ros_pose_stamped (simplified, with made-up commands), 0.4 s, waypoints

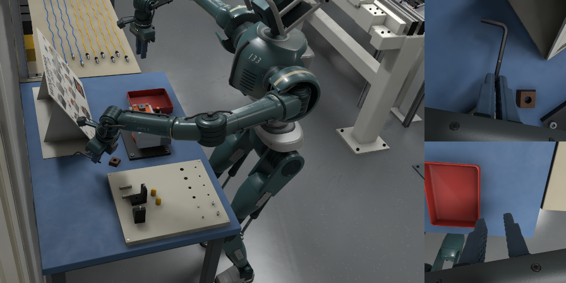R 392 -341 163, 1 0 -100, 29 -96 0, 24. L 642 85 44, 21 -23 -95, -74 -68 1, 4. Base. Camera 821 1250 1155, -34 -68 -65, -93 34 13
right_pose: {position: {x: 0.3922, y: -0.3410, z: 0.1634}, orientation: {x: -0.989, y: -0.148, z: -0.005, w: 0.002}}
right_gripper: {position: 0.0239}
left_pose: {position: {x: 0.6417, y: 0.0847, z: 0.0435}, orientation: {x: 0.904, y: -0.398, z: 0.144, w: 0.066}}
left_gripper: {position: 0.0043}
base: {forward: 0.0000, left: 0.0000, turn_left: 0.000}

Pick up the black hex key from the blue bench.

right_pose: {position: {x: 0.3922, y: -0.3407, z: 0.1635}, orientation: {x: -0.989, y: -0.148, z: -0.005, w: 0.002}}
left_pose: {position: {x: 0.5490, y: 0.0296, z: 0.1345}, orientation: {x: 0.857, y: -0.437, z: 0.229, w: 0.149}}
left_gripper: {position: 0.0000}
base: {forward: -0.0001, left: -0.0001, turn_left: 0.000}
